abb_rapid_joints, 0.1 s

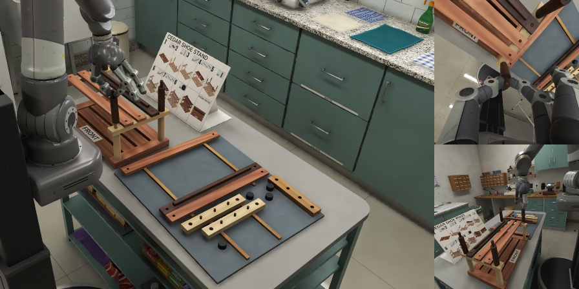R joints -36 6 4 128 -24 55 88, 379 224 321, 7 -10 -99, 55 -82 12, 5, tips 0 -16 175, 30 95 177, 0 13 177, -30 96 176. Torso joints 874. Base. Camera -329 -988 1131, 57 57 -59, 74 -67 8
MoveAbsJ [-35.9,6.2,4.0,127.8,-24.3,54.8,88.1], vmax, fine, tool0;
g_MoveTo 5.1;
Set_thumb [0.0,-15.9,174.7];
Set_index [30.3,94.7,176.6];
Set_middle [0.0,12.6,176.9];
Set_ring [-30.3,95.6,175.8];
Set_torso [873.8];
Set_base [0.0,0.0,0.0];

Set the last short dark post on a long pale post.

MoveAbsJ [-36.1,6.7,4.0,128.5,-24.1,53.5,89.0], vmax, fine, tool0;
g_MoveTo 0.0;
Set_thumb [0.0,5.1,164.3];
Set_index [30.3,94.6,176.7];
Set_middle [0.0,-19.1,159.2];
Set_ring [-30.3,95.9,175.5];
Set_base [0.1,0.0,0.0];
